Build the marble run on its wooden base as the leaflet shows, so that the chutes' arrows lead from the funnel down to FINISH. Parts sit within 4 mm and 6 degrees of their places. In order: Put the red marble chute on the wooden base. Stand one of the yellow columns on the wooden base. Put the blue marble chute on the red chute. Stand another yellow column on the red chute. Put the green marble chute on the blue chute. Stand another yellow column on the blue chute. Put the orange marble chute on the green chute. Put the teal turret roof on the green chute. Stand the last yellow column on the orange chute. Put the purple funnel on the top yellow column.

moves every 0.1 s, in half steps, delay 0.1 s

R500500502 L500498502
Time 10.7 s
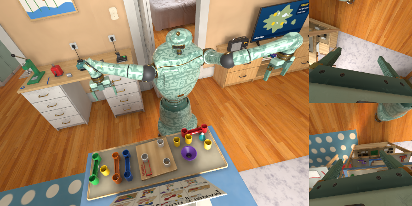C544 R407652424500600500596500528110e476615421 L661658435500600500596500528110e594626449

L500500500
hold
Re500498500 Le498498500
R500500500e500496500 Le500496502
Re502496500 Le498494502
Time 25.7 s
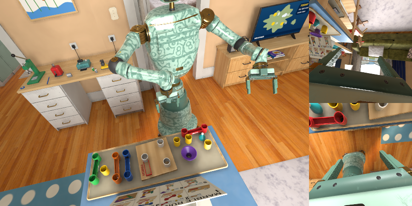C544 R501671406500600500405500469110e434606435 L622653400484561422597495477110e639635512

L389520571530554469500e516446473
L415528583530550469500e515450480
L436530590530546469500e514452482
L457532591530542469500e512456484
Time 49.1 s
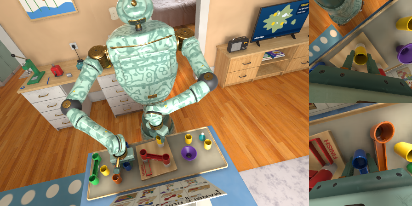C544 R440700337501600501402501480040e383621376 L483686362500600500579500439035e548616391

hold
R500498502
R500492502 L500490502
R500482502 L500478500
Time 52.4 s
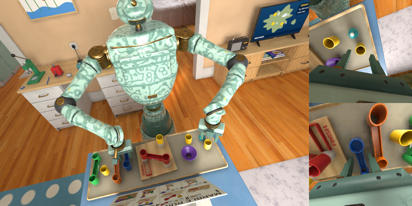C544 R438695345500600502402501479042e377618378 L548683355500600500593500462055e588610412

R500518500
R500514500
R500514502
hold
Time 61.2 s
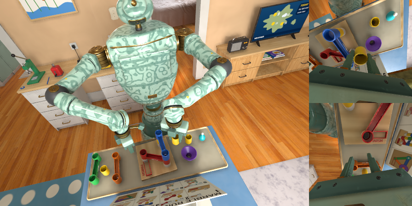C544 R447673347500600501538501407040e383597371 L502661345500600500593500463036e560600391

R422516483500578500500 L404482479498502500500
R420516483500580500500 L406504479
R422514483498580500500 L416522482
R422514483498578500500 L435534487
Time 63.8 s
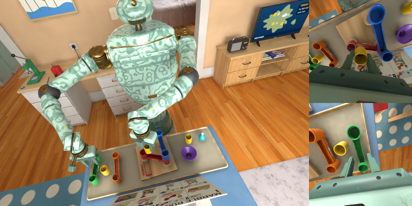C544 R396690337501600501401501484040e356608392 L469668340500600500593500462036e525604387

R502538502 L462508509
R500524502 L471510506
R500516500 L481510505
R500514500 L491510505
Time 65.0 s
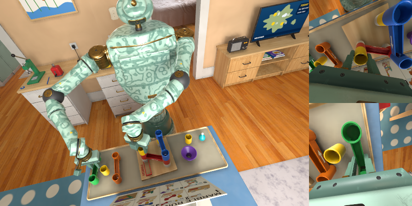C544 R396700337501600501401501484023e358613391 L461676342500600500593500463036e515609389

R500500500
hold
hold
hold
L500504500500500500517
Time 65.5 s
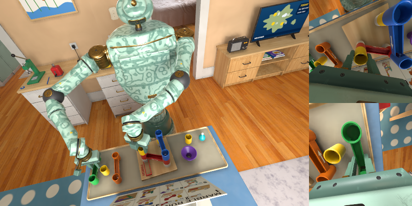C544 R396700337501600501401501484023e358613391 L461676342500600500593500463036e516609389

hold
hold
hold
R500492500 L502490502
R502478502 L502476500
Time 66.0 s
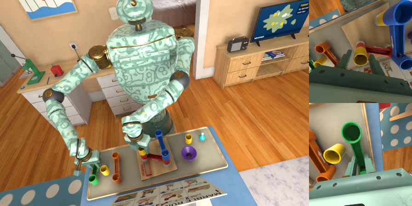C544 R396700337501600501401501484023e358613391 L461676342500600500593500463053e515609389

R506456503500502500500 L508456503
R516434502500504500500 L517436508
R538424505500512500500 L542440518
R564426507500522500500 L577470531
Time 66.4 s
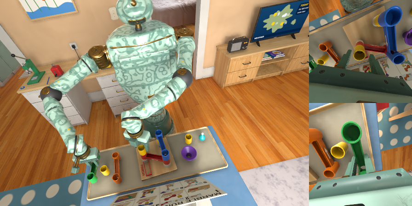C544 R397692337501600501401501485023e357609391 L463668343500600500593500463053e520604387

R586436508500528500500 L601496540
R598446509500530500500 L609504543
R600450510500532500500 L609506545
R600452510500534498500 L607508545
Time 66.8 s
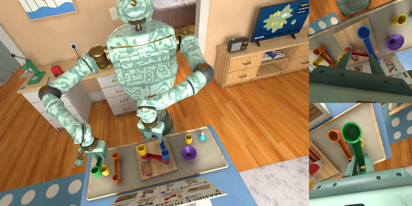C544 R413678339500600501400500504023e360606387 L481664349499600499593500463053e544602387

R600452510500534498500 L603520544
R599454512500532500500 L597538542
R599452512498532500500 L592554539504500499500
R599454512500534500500 L586558536
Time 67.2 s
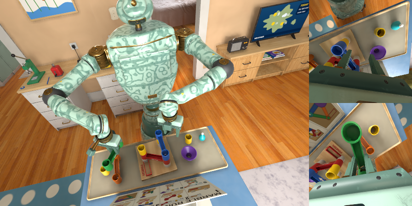C544 R434668341500600501404500528023e371605378 L503668358499600499593500463053e566603394

R602460510500534498500 L576554533
R604470510498534498500 L563546527
R605480512498536500500 L548536521
R601484512500534500500 L532522515
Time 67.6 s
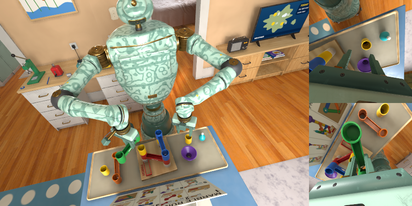C544 R455660343500600500414500551023e387604370 L519680364500600500593500463053e578610403

R590488508500530500500 L519512509
R574492508498524498500
R554500505498518498500
R534508505498512498500
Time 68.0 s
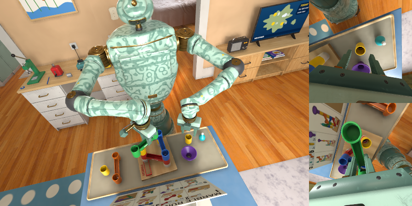C544 R473658345499600501426499567023e404604366 L524683366500600500593500463053e582611406

R518508502500506500500
hold
R502500502
L500500502
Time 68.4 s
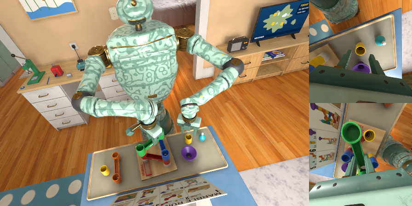C544 R479659345500600500432500573023e409605366 L524683366500600500593500463053e581611406

hold
hold
hold
R497500506 L500510500
R496504514 L500522498500498502500
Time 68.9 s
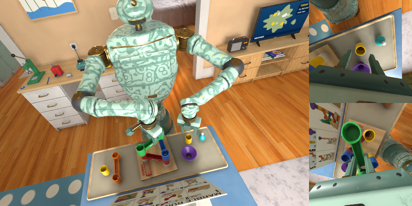C544 R479659346500600500432500573023e409605366 L524683366500600500593500463053e582611406

R493506525 L500536500
R491506535 L500546500
R489508539502500498500 L498546500
R489510537 L498536500
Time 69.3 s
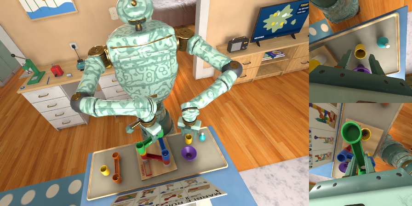C544 R478660350500600500432500573023e407607367 L524691366499600500593501464053e580616407

R492512529 L500524500
R495512522 L500516502
R498512512
R499512504 L500502500500498500460
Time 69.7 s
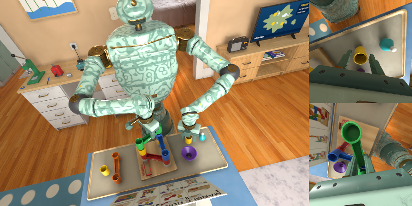C544 R476663356501600501432500573023e404609367 L524697366499600500593501464053e579619407

R500512500500498500500 L500500500500498500460
R500512500 L500500502500500500464
R500514502
R498518502500498502500 L500498500
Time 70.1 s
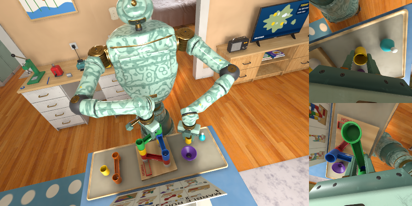C544 R476665357502600502431500572023e403611368 L524697366499600500593501464036e579619407

R498518502
R500510502
hold
R500506500
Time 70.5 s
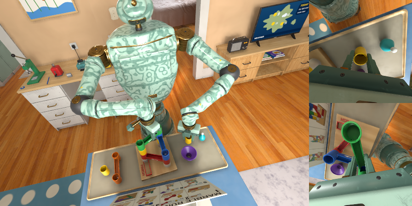C544 R476667357500600501431499572023e404612368 L524697366499600500593501464036e579619407

hold
L500500500
hold
hold
R500506500500500498517
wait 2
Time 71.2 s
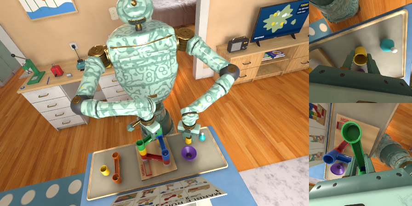C544 R476667357499600501431499572035e404612368 L524697366499600500593501464036e579619407

hold
R500490502 L500492502
R500478502 L500480500
R494458499500496498500 L497462495
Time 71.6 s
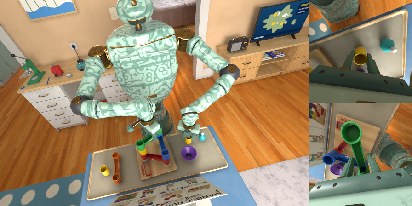C544 R476667357500600501431500572040e404612368 L524697366499600500593501464036e579619407

R483440492500490498500 L491442489
R464442483500480500500 L483428475
R447462477500470502500 L473422458
R435480471500464502500 L465424443
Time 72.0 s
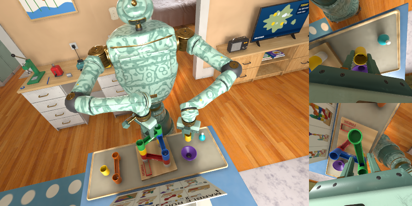C544 R473657355501600501425500566040e400605367 L522685363499600500593501464036e579613405

R432492466500462500500 L458430436
R432498468500462500500 L457438432
R432498468500462500500 L457438430498502498500
R432508468500462502500 L457438432
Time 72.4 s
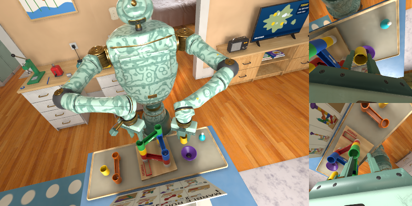C544 R459655348501600501410501544040e388600369 L514671350499600501593501464036e569605396

R432526468500462502500 L460442436
R434548469500462502500 L465450443
R434568469500462502500 L470460454
R434580469498462502500 L477474465
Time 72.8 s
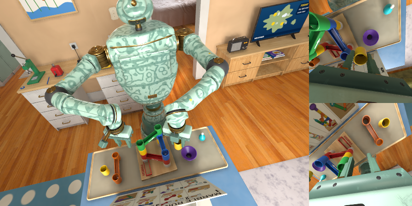C544 R445660342501600501401500517040e379600373 L505659337500600501593500463036e555599389

R436580469498464500500 L485490476
R443572474498468500500 L492500487
R453560477498474502500
R466544483498480502500
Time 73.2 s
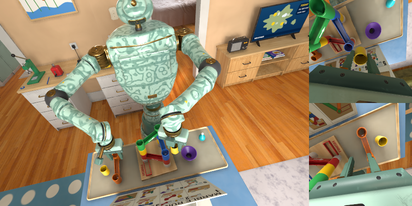C544 R432677335501600500400501491040e373606377 L502656331500600501593500463036e547597387

R477530489500486500500
R486516496500492500500 L500498500
hold
hold
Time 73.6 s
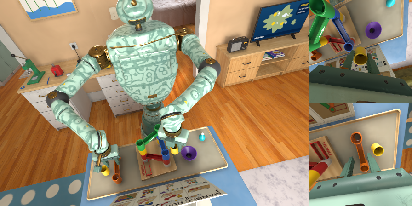C544 R426684332501600500402501480040e373609378 L502656331500600500593500463036e547598387

hold
hold
hold
R499508506 L494502503
R501522510 L487504504
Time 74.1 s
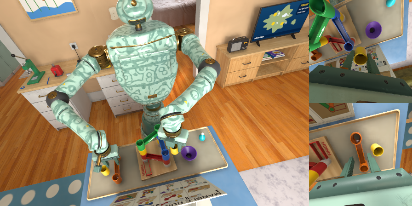C544 R426684332500600500402500480040e372609378 L502656331500600500593500463036e547597387

R500542512502500500500 L475506507
R501552510 L466506510498500502500
R499548506502498498500 L462508511
R500534502 L464510511
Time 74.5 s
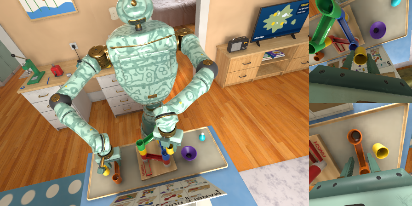C544 R426693334500600501402501480040e373613379 L496657332499600499593500463036e544598387

R500524500500500500500 L472510510500498502500
R500516500 L481512507
R500514502 L492512503
R500512502 L498512502
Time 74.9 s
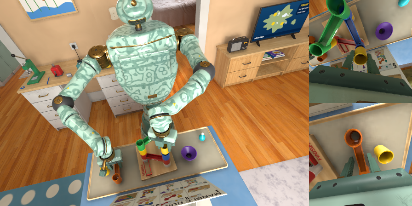C544 R426698334501600502402501480040e375616379 L491660334498600499593501464036e541599386

R500508500 L500512502
R502502500500500500460 L500512502
L500512502
L500510502
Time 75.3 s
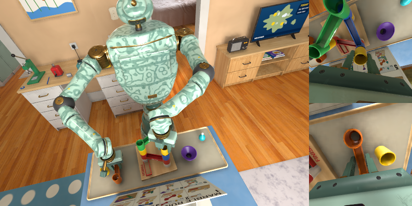C544 R426700334501600502402501480023e375617379 L491663334498600499593501464036e541601387

L500508502
L500506502
L500506502
hold
hold
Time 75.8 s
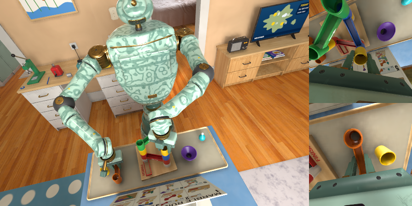C544 R426700335501600502402501480023e375617379 L490664334499600499593501464036e541602387

L500506502500500500517
hold
hold
hold
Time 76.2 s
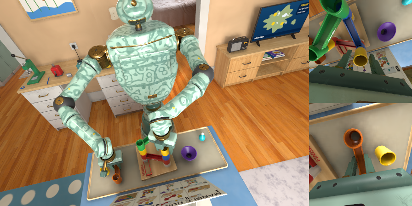C544 R426700334501600502402501480023e375617379 L490665334499600499593501464053e541603387

R500490502 L500490500
R500478502 L500476500
R504456501500506500500 L507456505
R514430500500518500500 L516438512
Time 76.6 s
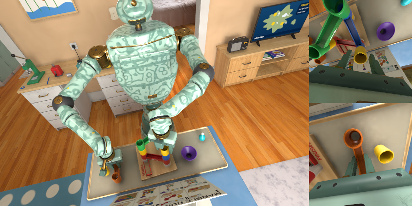C544 R426697335501600502402501480023e375616379 L490662334499600499593501464053e541601387

R526412502500532500500 L539450527500500500503
R536402501500546500500 L564488545
R542398500500554500500 L585524558502500498500
R545396498500556500500 L589544561
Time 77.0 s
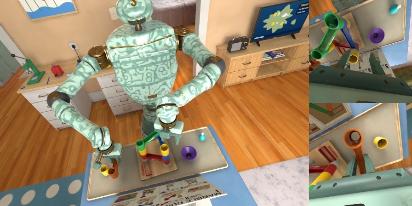C544 R432678334501600501400501506023e374609377 L500655340499600498593501464056e552596388

R542396500500556500500 L585554560
R542396500500556500500 L581556558
R546408500500560500500 L581556559
R551426499500568500500 L583554560502500500500
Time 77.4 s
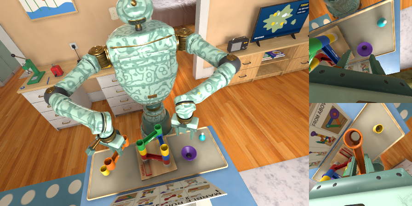C544 R440657334500600500411500546023e378600374 L518666352499600499593500464056e572602397

R555450497500574498500 L581554557
R557474498500576498500 L578552553502500500500
R559488498498578500500 L570548550
R559490498498578500500 L559538542
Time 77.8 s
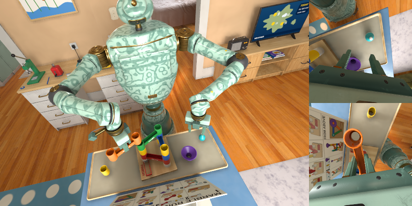C544 R452648333500600501448500585023e387597370 L535677364499600499593500464056e587607410

R557492500498576498500 L542528532
R555492497498576498500 L529520522
R549494499500566500500 L516510512
R540496499500556500500
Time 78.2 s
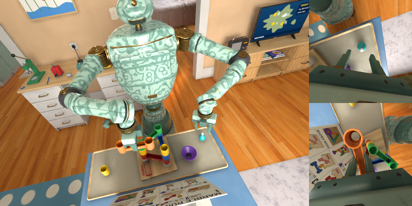C544 R464646333500600500500500600023e398599367 L543683369499600499593500464056e593610418

R530502500498542498500
R518508498498528498500
R510510499500514500500
R504504501500506500500
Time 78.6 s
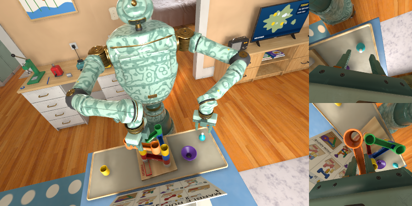C544 R470647332500600500526500597023e405601366 L544683370500600500593500464056e594610419

hold
hold
hold
hold
R503502505 L500514500
